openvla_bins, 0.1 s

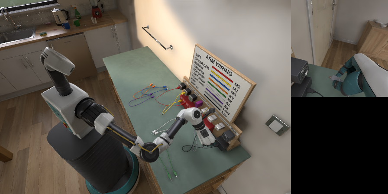R 389 265 911, 47 56 69, 25 66 -71, 1, tips 17 35 125, 16 58 126, 7 45 63, -10 43 56, -22 42 51. Base. Camera 1039, -6 -69 -72

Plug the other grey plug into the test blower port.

131 128 130 128 128 129 0 128 130 126 129 126 126 128 128 128 128 128 128 128 128 128 128 128 128
